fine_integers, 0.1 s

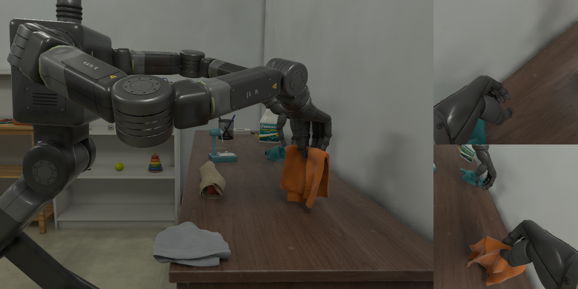R 622 -169 938, 12 11 -99, 69 71 16, 0, tips 14 38 123, 21 52 126, 4 52 125, -12 47 122, -27 49 109. L 657 139 904, -1 -5 -100, -99 10 0, 18, tips 15 -30 124, 21 -64 125, 4 -64 125, -12 -64 121, -28 -65 109. Base. Camera 374 -993 1108, 4 98 -18, 100 -3 1
62168,-16899,93834,11574,28352,2246,0,1418,3833,12334,2053,5185,12605,448,5181,12512,-1234,4702,12163,-2737,4921,10942,65734,13868,90373,20739,-23035,503,1816,1522,-3038,12399,2119,-6358,12537,427,-6351,12549,-1242,-6369,12135,-2799,-6522,10930,0,0,0

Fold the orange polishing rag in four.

62152,-18121,93855,13115,27287,2568,0,1708,5555,11646,1962,3871,12087,473,4708,12288,-1204,4746,12151,-2717,4984,10939,65738,13883,90374,20743,-23037,497,1823,1524,-2966,12440,2121,-6375,12556,429,-6369,12557,-1240,-6375,12132,-2791,-6529,10928,1,3,0
